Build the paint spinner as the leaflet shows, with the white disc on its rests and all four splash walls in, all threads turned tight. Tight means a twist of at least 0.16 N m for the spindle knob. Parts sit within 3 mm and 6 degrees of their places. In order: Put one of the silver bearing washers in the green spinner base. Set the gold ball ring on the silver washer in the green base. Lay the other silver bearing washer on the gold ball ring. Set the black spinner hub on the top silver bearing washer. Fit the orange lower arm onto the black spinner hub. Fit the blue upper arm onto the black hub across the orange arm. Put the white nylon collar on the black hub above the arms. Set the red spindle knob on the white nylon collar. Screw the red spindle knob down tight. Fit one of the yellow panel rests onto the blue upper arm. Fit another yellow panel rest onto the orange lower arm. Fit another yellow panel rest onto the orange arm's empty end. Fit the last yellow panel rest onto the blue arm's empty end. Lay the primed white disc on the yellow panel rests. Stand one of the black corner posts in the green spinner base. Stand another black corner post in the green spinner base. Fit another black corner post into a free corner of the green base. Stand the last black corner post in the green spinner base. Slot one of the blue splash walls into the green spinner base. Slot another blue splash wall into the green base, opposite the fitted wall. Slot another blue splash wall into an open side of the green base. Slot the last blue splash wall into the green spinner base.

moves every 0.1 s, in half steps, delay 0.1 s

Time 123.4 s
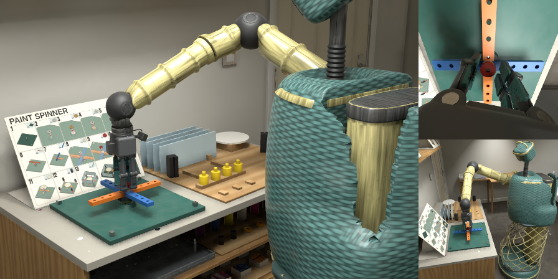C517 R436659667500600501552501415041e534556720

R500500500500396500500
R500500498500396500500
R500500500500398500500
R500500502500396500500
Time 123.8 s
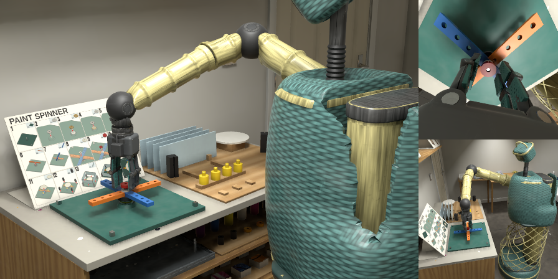C517 R436659667500600501597500476041e535564725

R500500500500396500500
R500500498500396500500
R500502498500396498500
R500500500500396500500
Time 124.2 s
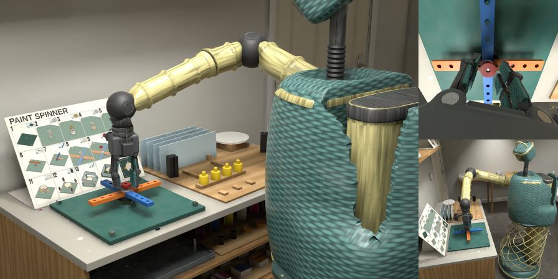C517 R436659667500600501586500551041e535572729

R500500500500398500500
R500500500500396500500
R500500500500396500500
R500500500500412500500
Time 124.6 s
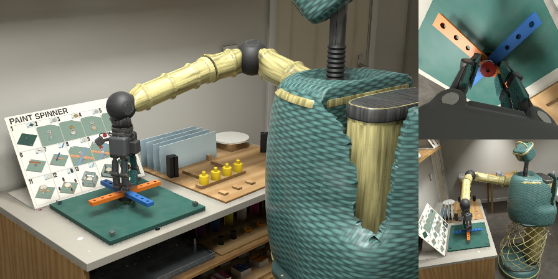C517 R436659667500600501525499597041e535578731

R500500500500452500500
hold
hold
R500500500500500500482
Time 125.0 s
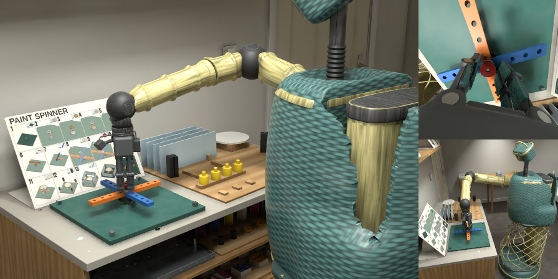C517 R436659667500600501485499599041e536581732

hold
hold
hold
R500500500500516500500
